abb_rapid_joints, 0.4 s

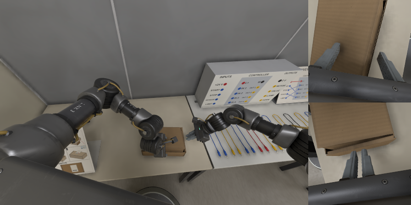R joints 62 31 -86 88 -57 3 39, 484 -107 878, -12 52 -84, 98 19 -2, 10. L joints 72 10 -114 117 -59 -53 106, 398 21 881, 37 -27 -89, -92 -21 -32, 80. Torso joints 849. Base. Camera 128 20 1543, 65 16 -74, 23 -97 0
T_ROB_R: MoveAbsJ [62.2,31.5,-86.2,88.0,-57.0,2.6,39.0], vmax, fine, tool0;
T_ROB_R: g_MoveTo 9.6;
T_ROB_L: MoveAbsJ [71.9,9.9,-113.9,116.6,-58.8,-53.0,106.0], vmax, fine, tool0;
T_ROB_L: g_MoveTo 79.9;
Set_torso [849.4];
Set_base [0.0,0.0,0.0];

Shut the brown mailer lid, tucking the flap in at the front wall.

T_ROB_R: MoveAbsJ [55.4,39.0,-73.0,85.5,-51.0,17.8,54.2], vmax, fine, tool0;
T_ROB_R: g_MoveTo 11.0;
T_ROB_L: MoveAbsJ [69.7,14.2,-111.7,111.6,-50.4,-42.0,94.9], vmax, fine, tool0;
T_ROB_L: g_MoveTo 79.6;
Set_base [-0.1,0.0,0.0];
